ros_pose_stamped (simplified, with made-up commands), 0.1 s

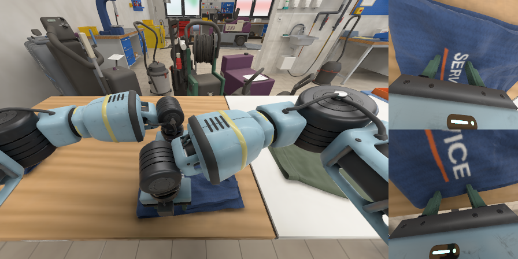R 347 64 21, 0 1 -100, 5 -100 -1, 60. L 513 67 24, 0 0 -100, 6 -100 0, 60. Base. Head 0 42. Camera 217 0 435, 74 0 -67, 0 -100 0
right_pose: {position: {x: 0.3467, y: 0.0641, z: 0.0206}, orientation: {x: -1.000, y: -0.025, z: -0.001, w: 0.004}}
right_gripper: {position: 0.0599}
left_pose: {position: {x: 0.5126, y: 0.0665, z: 0.0240}, orientation: {x: 1.000, y: 0.028, z: 0.001, w: 0.001}}
left_gripper: {position: 0.0596}
base: {forward: 0.0000, left: 0.0000, turn_left: 0.000}
head: {pan: -0.001, tilt: 0.733}

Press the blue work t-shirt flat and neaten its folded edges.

right_pose: {position: {x: 0.3468, y: 0.0641, z: 0.0296}, orientation: {x: -1.000, y: -0.024, z: 0.000, w: 0.004}}
right_gripper: {position: 0.0600}
left_pose: {position: {x: 0.5127, y: 0.0665, z: 0.0315}, orientation: {x: 1.000, y: 0.028, z: -0.001, w: 0.001}}
left_gripper: {position: 0.0599}
base: {forward: 0.0000, left: 0.0001, turn_left: 0.000}
